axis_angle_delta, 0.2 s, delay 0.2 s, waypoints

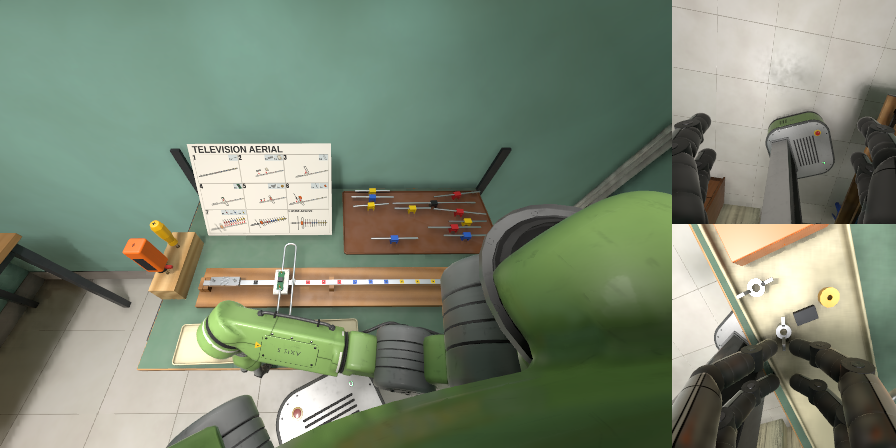R 270 86 26, -3 -4 -100, 73 -69 0, 9, tips 19 -13 147, 18 13 147, -18 13 147, -18 -12 147. L 19 541 134, 0 0 -100, 96 -28 0, 126, tips 18 74 147, 18 -74 147, -18 -74 147, -18 74 147. Base. Head -25 55. Camera 96 -29 757, 52 -24 -82, -42 -91 0

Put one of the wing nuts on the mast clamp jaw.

right position: 0.0 0.1 0.0; rotation: 0.75 -0.59 -0.29 0.2; gripper: 0.1; thumb: 0.0 0.5 0.0; index: 0.0 -0.5 0.0; middle: 0.0 -0.5 0.0; ring: 0.0 0.5 0.0
left position: 0.1 0.0 0.0; rotation: 0.26 -0.70 -0.67 0.2
base: 0.0 0.0 0.0
